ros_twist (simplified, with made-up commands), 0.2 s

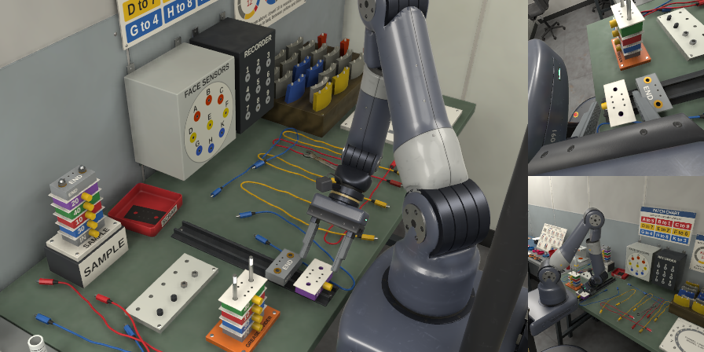R 280 -10 73, 1 70 -71, 100 -1 1, 61. Base. Camera -93 826 943, 42 -69 -59, -85 -52 1

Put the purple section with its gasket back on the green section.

twist: {linear: {x: 0.005, y: 0.003, z: -0.052}, angular: {x: 0.00, y: 0.00, z: 0.00}}
gripper: {position: 0.061}
cmd_vel: {linear: {x: 0.000, y: 0.000}, angular: {z: 0.00}}
